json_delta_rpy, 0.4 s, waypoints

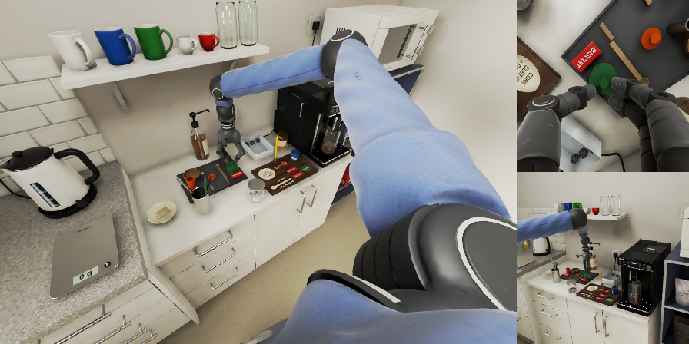R 847 -386 86, 0 0 -100, 73 69 0, 21, tips 0 -22 176, 15 21 178, -15 21 178. Base. Head -34 44. Camera 126 -54 743, 59 -41 -69, -57 -82 0

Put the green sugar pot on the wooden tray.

{"arm": {"position": {"x": 1.1, "y": 1.6, "z": 18.9}, "rotation": {"roll": 0.2, "pitch": 0.0, "yaw": 17.3}, "grip": 0.44, "thumb": {"thumb_x": 0.0, "thumb_y": -23.6, "thumb_z": 0.0}, "index": {"index_x": 0.0, "index_y": 22.3, "index_z": 0.0}, "middle": {"middle_x": 0.0, "middle_y": 23.4, "middle_z": 0.0}}, "base": {"forward": 0.1, "left": 0.1, "turn_left": 0.0}, "head": {"pan": 0.1, "tilt": 0.0}}
